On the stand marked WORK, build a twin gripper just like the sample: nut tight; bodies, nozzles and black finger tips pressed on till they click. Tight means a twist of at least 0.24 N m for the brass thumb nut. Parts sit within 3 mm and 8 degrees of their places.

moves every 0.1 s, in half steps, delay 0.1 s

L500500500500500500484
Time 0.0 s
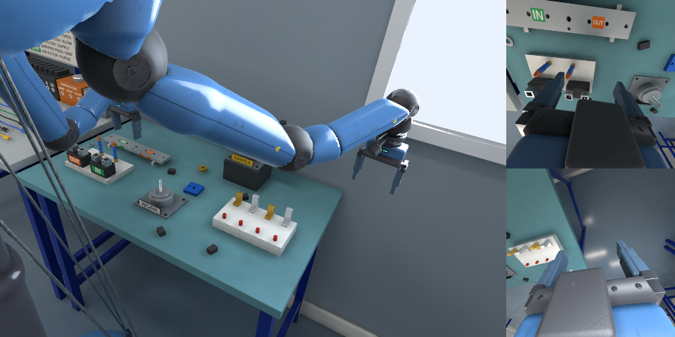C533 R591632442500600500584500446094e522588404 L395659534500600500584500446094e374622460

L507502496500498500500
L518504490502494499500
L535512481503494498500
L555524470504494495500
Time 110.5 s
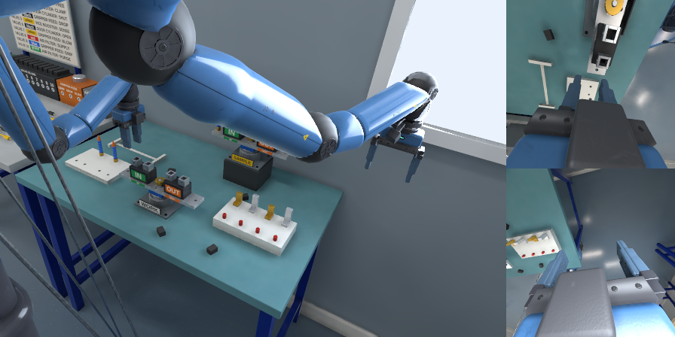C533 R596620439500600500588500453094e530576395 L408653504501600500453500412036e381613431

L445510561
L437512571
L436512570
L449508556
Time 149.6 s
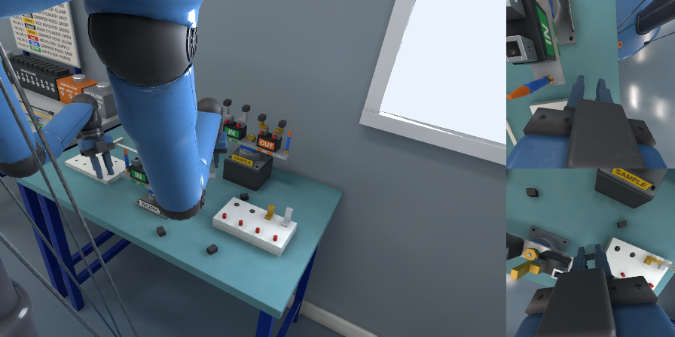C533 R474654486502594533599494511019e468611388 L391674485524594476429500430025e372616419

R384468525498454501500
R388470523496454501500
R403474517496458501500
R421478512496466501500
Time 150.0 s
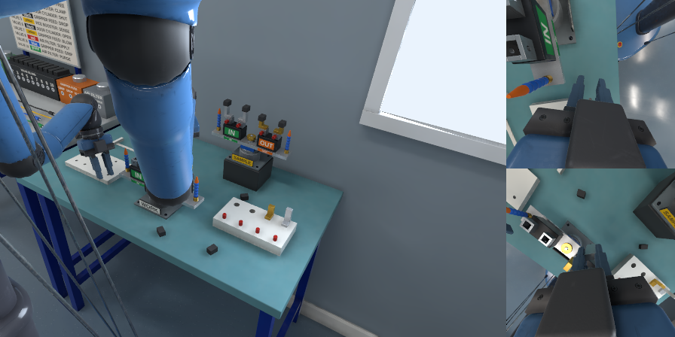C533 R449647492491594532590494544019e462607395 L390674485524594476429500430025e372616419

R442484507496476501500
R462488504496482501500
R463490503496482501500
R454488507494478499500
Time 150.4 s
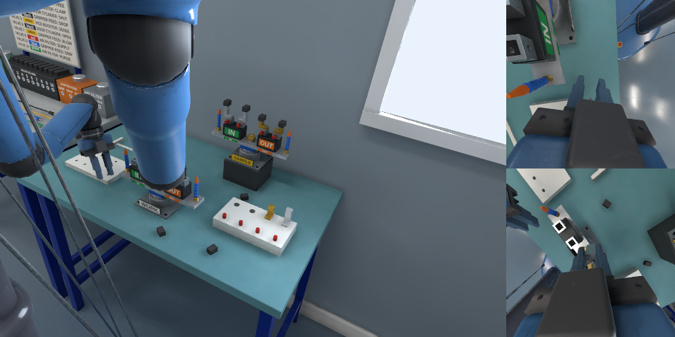C533 R435644494485596526579496562019e458603402 L390674485524594476429500430025e372616419

R435486510493470497500
R419484511491464497500
R417492510491462497500
R428500508493466497500
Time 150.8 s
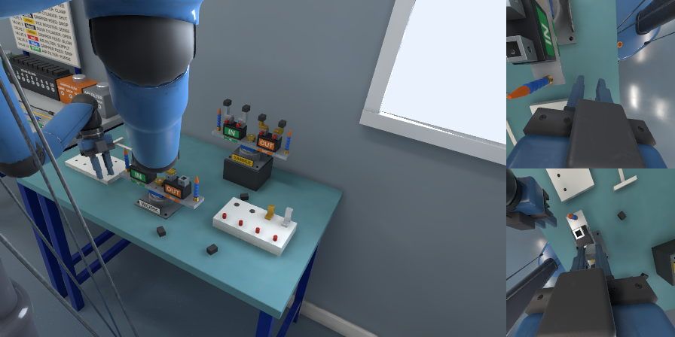C533 R421641496482597516563498578019e452597410 L391674485524594476429500430025e372616419

R453508505496478498500
R478514503499488498500 L502498499
R494512499
R500504500
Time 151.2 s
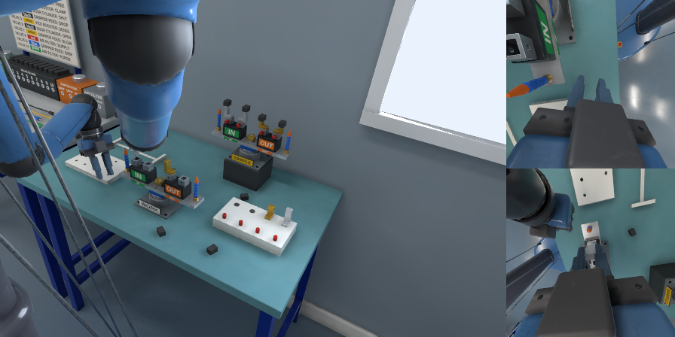C533 R410643497482598509547500588019e446590416 L390674485524594476429500430025e372616419

R500500500
R500500500
hold
hold
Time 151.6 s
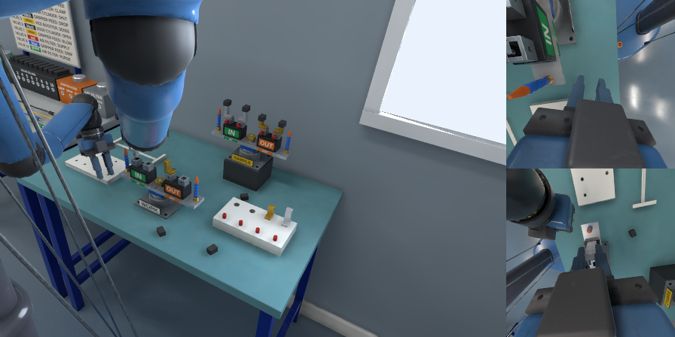C533 R410644497482598510547500588019e446590416 L391674485524594476429500430025e372616419

hold
hold
hold
hold
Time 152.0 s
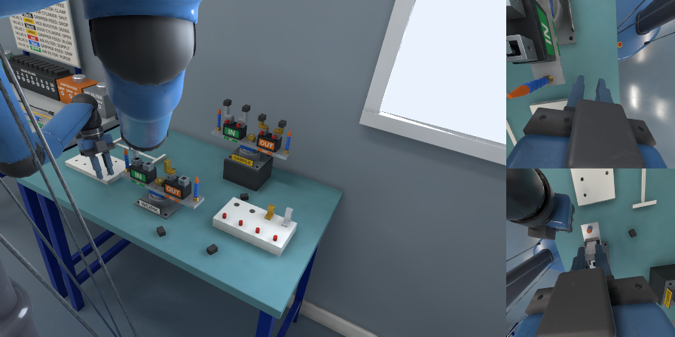C533 R410644497482598510547500588019e446590416 L390674485524594476429500430025e372616419

hold
R501498497
hold
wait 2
R500502500500498500500
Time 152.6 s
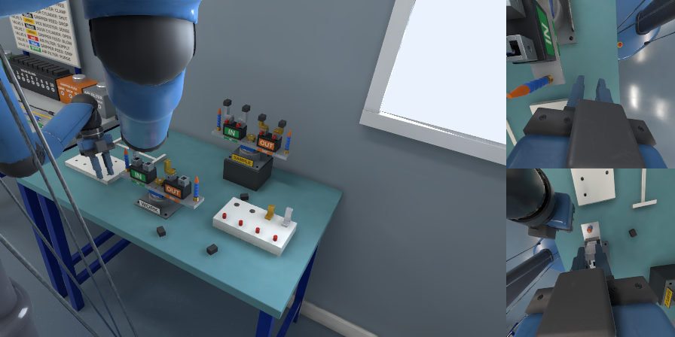C533 R410644497482598510547500588019e446590415 L390674485524594476429500430025e372616419

R500508500
R500514500
R500520500
R499528498
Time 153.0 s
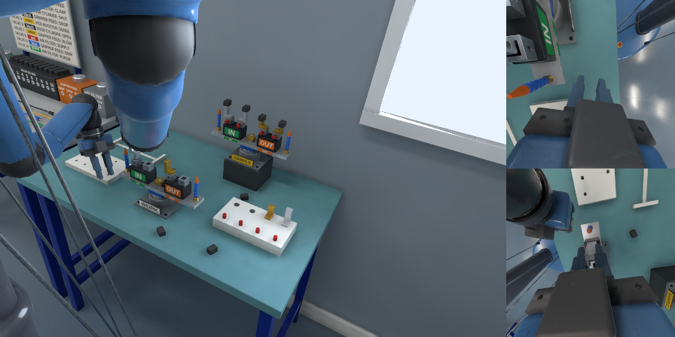C533 R410646497482598509546500589019e446590416 L390674485524594476429500430025e372616419

R501530497
R502518499
hold
hold
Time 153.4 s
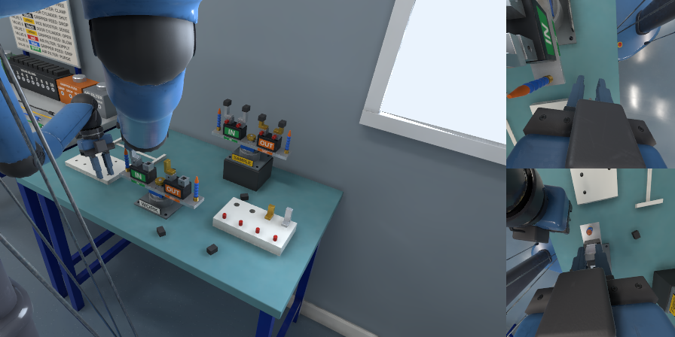C533 R410651497482598510546500589019e446590415 L390674485524594476429500430025e372616419

R502502499500500500512
hold
hold
hold
hold
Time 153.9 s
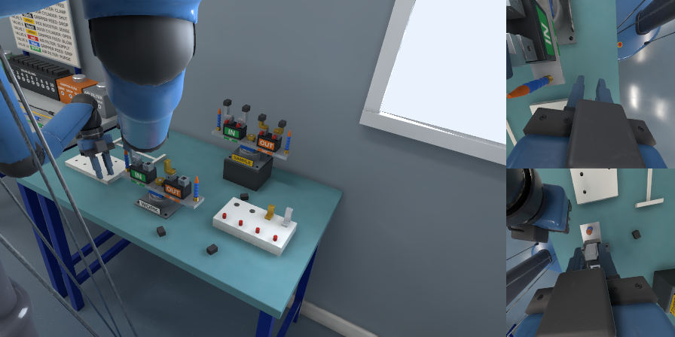C533 R410651497482598510546500589031e446590415 L390674485524594476429500430025e372616419

hold
R499490498
R499476498
R502462499500500500503
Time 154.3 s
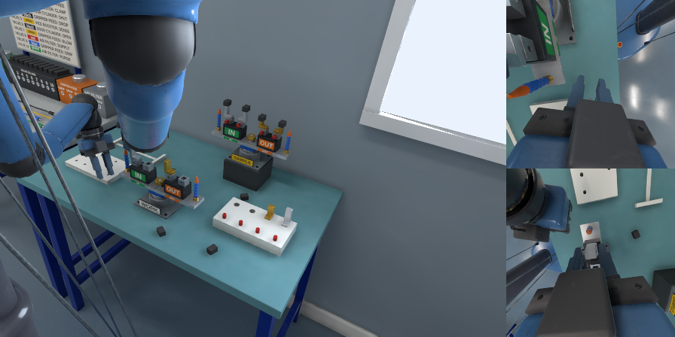C533 R410650497482598510546500589031e446590415 L390674485524594476429500430025e372616419

R503448498
R511448498
R523462494
R546482486
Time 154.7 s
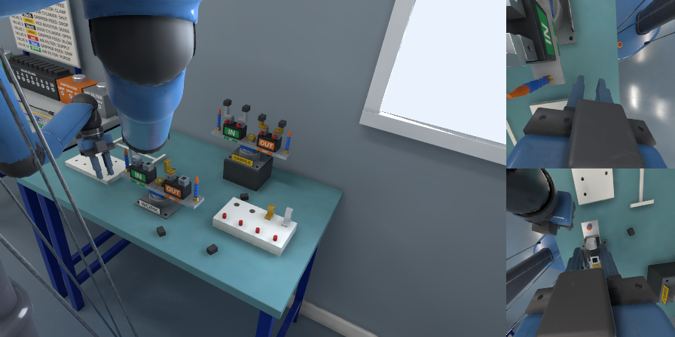C533 R412639496482598510546500589034e447591415 L390674485524594476429500430025e372616419

R576500480
R594512475
R599518475
R584518477
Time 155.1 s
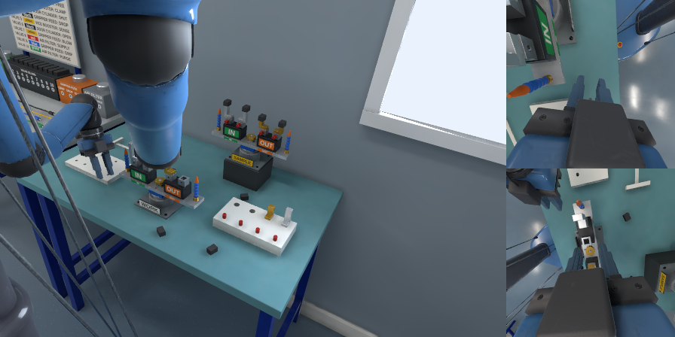C533 R429640492481598510547500589034e454597410 L390674485524594476429500430025e372616419

R559514484
R547512488
R549514486
R568518483
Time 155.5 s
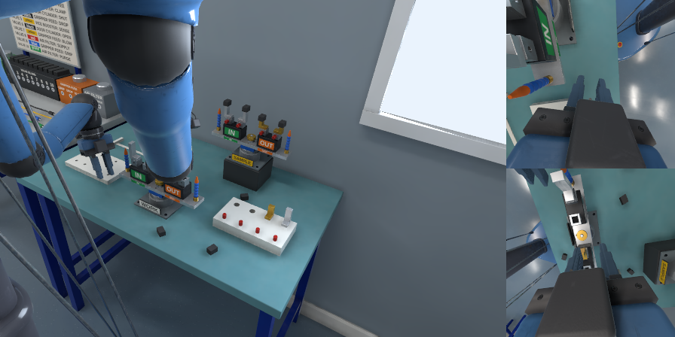C533 R443643488481598510546500589034e461601405 L390674485524594476429500430025e372616419

R593522476
R608526471
R612528470
R612528470
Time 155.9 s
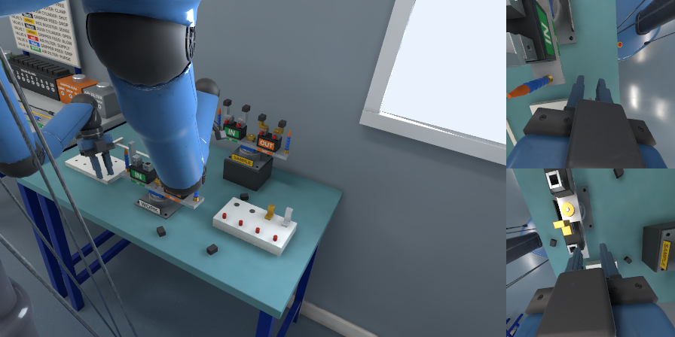C533 R464648483481598510546500589034e468605400 L390674485524594476429500430025e372616419

R612528470
R606528472
R599524475
R582520479
